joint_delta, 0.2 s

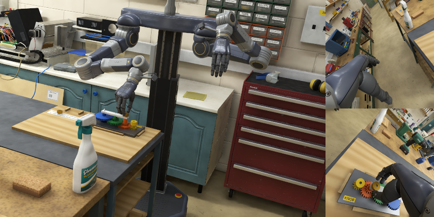R joints 30 60 -87 111 25 -106 89, 456 -97 107, 0 -1 -100, 93 -37 0, 28, tips 14 25 124, 24 70 126, 6 66 124, -10 43 56, -22 42 51. L joints 66 94 -50 108 81 -99 38, 448 277 360, 0 0 -100, -100 0 0, 96, tips 15 12 123, 21 -106 124, 4 -106 125, -13 -107 122, -28 -104 102. Torso joints 649. Base. Camera 2034 261 724, -93 -11 -34, -16 98 11

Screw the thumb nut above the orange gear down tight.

R554510499538516512463515t501492500i500505500m500510501r500499506l500499504 L500500500502500500502500 B500500500
